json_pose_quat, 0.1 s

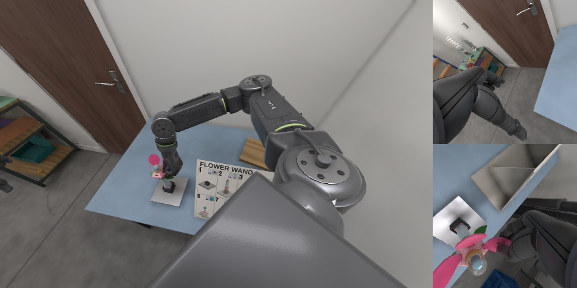R 429 -98 242, 27 60 -75, -79 -31 -53, 0, tips 12 33 103, 19 44 105, 6 45 105, -8 36 47, -18 35 42. L 575 198 425, 0 0 -100, -100 0 0, 81, tips 13 10 103, 18 -89 104, 3 -90 105, -11 -90 102, -24 -88 86. Base. Head -44 51. Camera 109 -53 741, 44 -44 -78, -70 -72 0
{"right": {"position": [0.429, -0.098, 0.242], "rotation": [0.348, -0.810, 0.471, 0.035], "gripper": 0.000, "thumb": [0.012, 0.033, 0.103], "index": [0.019, 0.044, 0.105], "middle": [0.006, 0.045, 0.105], "ring": [-0.008, 0.036, 0.047], "little": [-0.018, 0.035, 0.042]}, "left": {"position": [0.575, 0.198, 0.425], "rotation": [0.001, 0.707, -0.707, -0.001], "gripper": 0.081, "thumb": [0.013, 0.010, 0.103], "index": [0.018, -0.089, 0.104], "middle": [0.003, -0.090, 0.105], "ring": [-0.011, -0.090, 0.102], "little": [-0.024, -0.088, 0.086]}, "base": [0.000, 0.000, 0.000], "head": [-0.774, 0.897]}

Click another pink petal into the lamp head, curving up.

{"right": {"position": [0.432, -0.096, 0.240], "thumb": [0.016, 0.065, 0.084], "index": [0.015, 0.025, 0.095], "middle": [0.003, 0.026, 0.092], "ring": [-0.008, 0.035, 0.047]}}
